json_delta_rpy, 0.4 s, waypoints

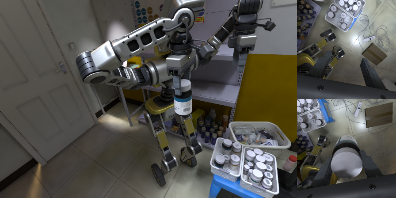R 339 -138 1203, 1 1 -100, 44 -90 0, 56. L 340 134 1203, 0 0 -100, 78 -63 0, 64. Base. Camera 693 -403 1448, -79 29 -53, 43 89 -15

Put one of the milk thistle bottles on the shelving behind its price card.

{"right": {"position": {"x": -0.8, "y": 0.2, "z": 0.3}, "rotation": {"roll": 0.0, "pitch": 0.0, "yaw": -11.5}, "grip": 0.43}, "left": {"position": {"x": 1.2, "y": 8.2, "z": -37.7}, "grip": 0.62}, "base": {"forward": 0.3, "left": 0.0, "turn_left": 0.0}}
